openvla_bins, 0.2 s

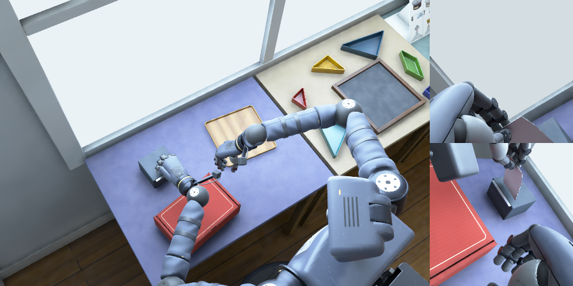R 47 93 1618, 8 66 75, -95 -19 26, 23, tips 15 27 125, 21 66 125, 4 64 125, -12 65 122, -28 68 109. L -167 74 1582, -38 -2 92, 48 85 21, 0, tips 15 -42 123, 21 -53 125, 4 -54 124, -12 -50 121, -27 -52 109. Base. Camera 1603, 3 -49 -87

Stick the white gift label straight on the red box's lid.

128 128 128 128 128 128 40 128 130 128 128 126 128 128 126 128 128 126 128 128 125 128 141 134 106 136 122 126 0 128 128 128 128 128 128 128 128 128 128 128 128 128 128 128 128 128 128
